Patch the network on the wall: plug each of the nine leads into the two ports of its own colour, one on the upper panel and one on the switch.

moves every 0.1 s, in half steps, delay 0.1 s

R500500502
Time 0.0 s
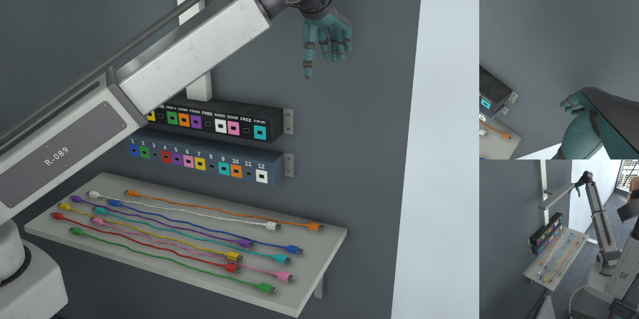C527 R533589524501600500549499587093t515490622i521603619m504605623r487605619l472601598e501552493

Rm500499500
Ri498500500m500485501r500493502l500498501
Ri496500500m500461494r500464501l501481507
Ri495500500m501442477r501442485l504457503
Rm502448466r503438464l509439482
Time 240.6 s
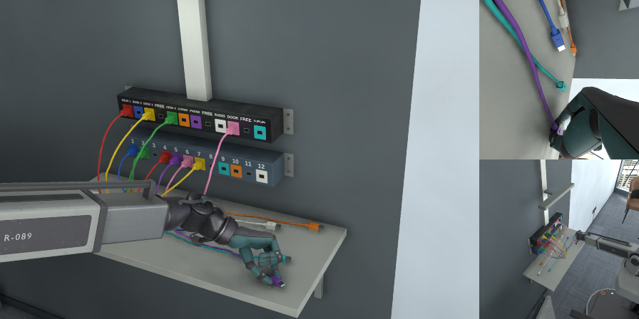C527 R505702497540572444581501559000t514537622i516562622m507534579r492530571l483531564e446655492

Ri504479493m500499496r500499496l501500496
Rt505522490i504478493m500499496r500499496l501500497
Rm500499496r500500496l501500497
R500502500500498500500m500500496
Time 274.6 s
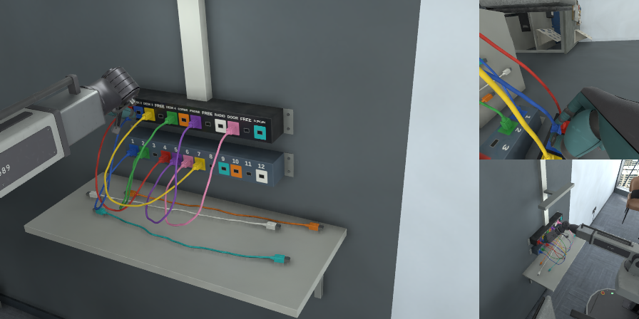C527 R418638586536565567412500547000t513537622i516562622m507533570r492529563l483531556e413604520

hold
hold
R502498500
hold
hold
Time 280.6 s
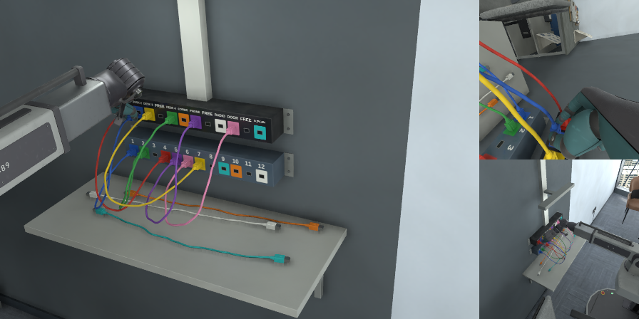C527 R419638587533573559412500548000t515537622i516562622m507533570r492529563l483530556e416601525

R508500510
R508500510
R508500508
R508500510t502520492i503482495
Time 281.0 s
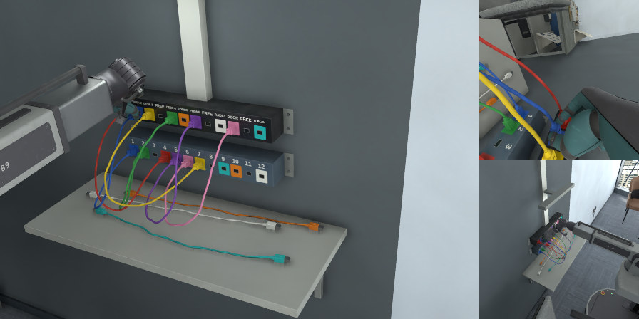C527 R420638588533573559412500548000t515537622i516561622m507533570r492529563l483530556e417601526

Rt502523489i504479493
Rt502526487i504476491
Rt503529485i504473489
R504502508t503532483i502470487
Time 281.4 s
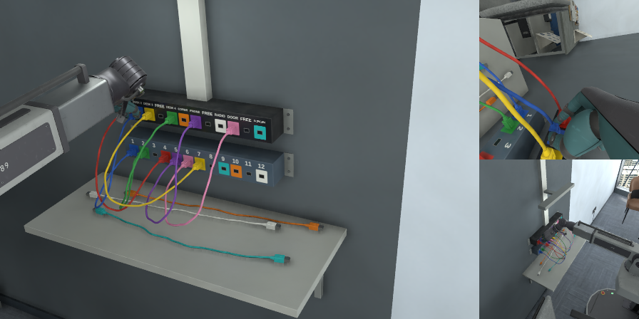C527 R420638589533573559412500548000t516537622i519560622m507533570r492529563l483530556e417601527

Rt504534482i504469487
hold
Rt505534481
hold
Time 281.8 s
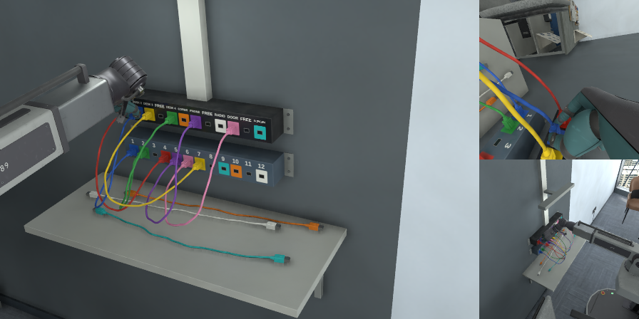C527 R420638589533574559412500548000t515536622i517559622m507533570r492529563l483530556e417601527

R506502510500498498500
R508504512500494496500
R508504512500494496500
hold
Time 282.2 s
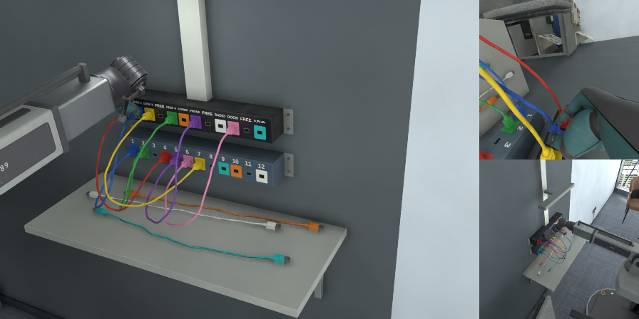C527 R420638589532573560411502545000t515536622i517559622m507533570r492529563l483530556e418601528

hold
R502502504
R498502494
R494502490
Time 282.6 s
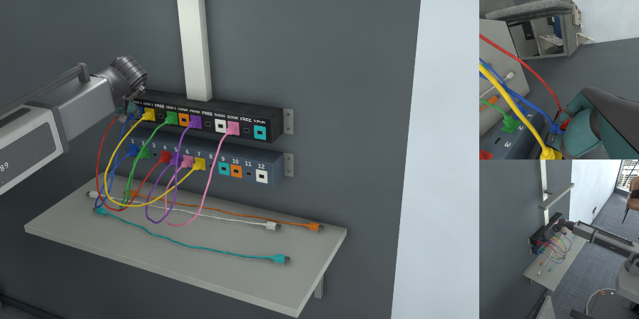C527 R420638589532573560411503545000t515536622i517559622m507533570r492529563l483530556e418601528

R494498486t506532483i504474489
R496498490t505524489i502483494
Rt504518493i501488497
Ri502486496
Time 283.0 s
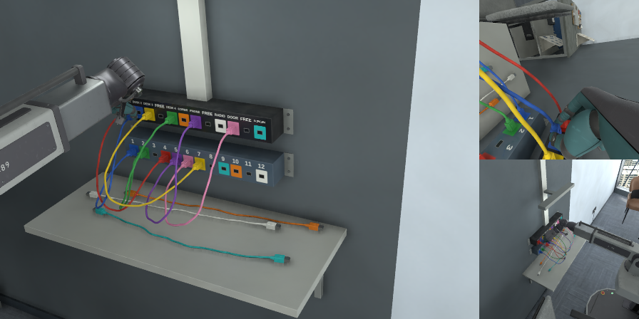C527 R419638587533573560411503545000t513537622i516561622m507533570r492529563l483530556e416601525

R502500500498500500500
Rt504516494i503484496
hold
hold
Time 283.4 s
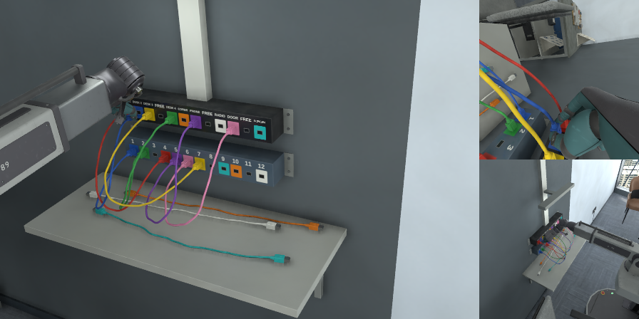C527 R419638586533573560411503545000t514538622i517562622m507533570r492529563l483530556e416600525

hold
hold
R502500502502506506500t504519491i501484495
R504500502504512510500
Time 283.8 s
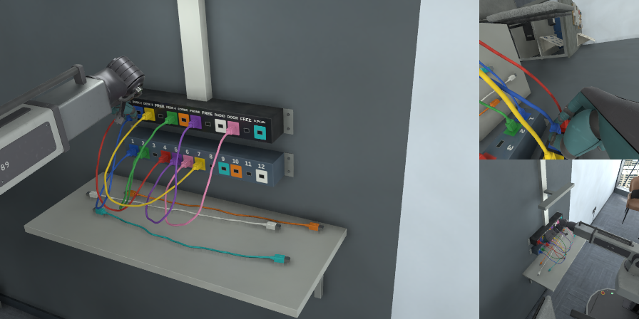C527 R419638586533573560411503545000t514537622i517561622m507533570r492529563l483530556e416600525

R504500502506516514500
R504500502508516514500t503518493i503482495
R502500504506514512500
R502500502504510508500
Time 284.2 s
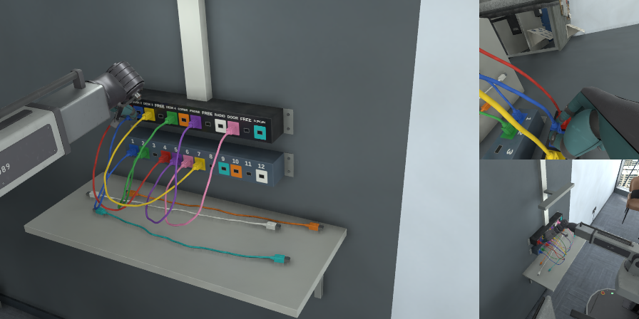C527 R419638587532574559417492555000t515538622i516563622m507533570r492529563l483530556e416602523

R502500502502506504500
hold
hold
hold
R504500498500492496500
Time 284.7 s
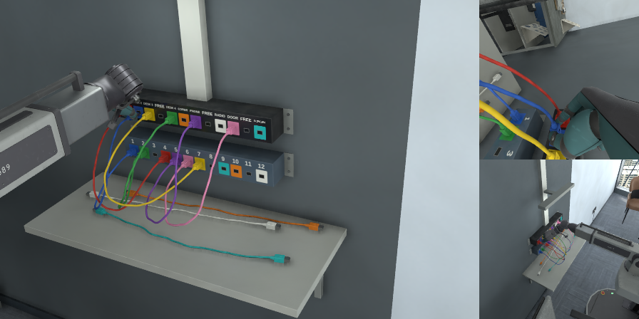C527 R419638587532574559419489558000t515538622i516562622m507533570r492529563l483530556e415603522

R506500498500484492500
R506500498500484492500
R504500500500486492500
R504500502
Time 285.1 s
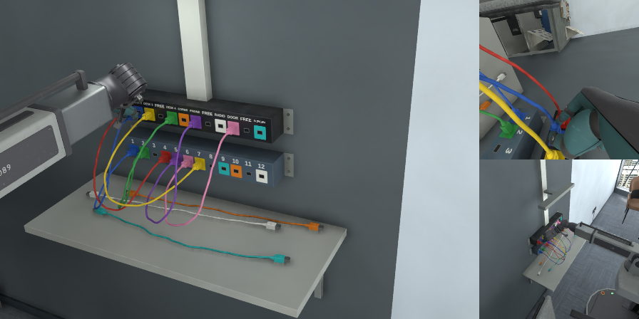C527 R419638587530573562414493551000t515538622i516562622m507533570r492529563l483530556e417603523

R506500506
R508500510
R508500510
R506500510
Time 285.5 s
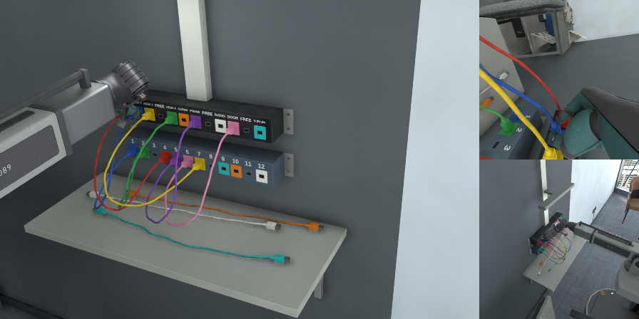C527 R420638588530572563412495548000t515538622i516562622m507533570r492529563l483530556e419603524

R506500508t503520491i503480494
R506500508t503523489i504476492
Rt503527486i504473490
R506502506t504529484i505469488
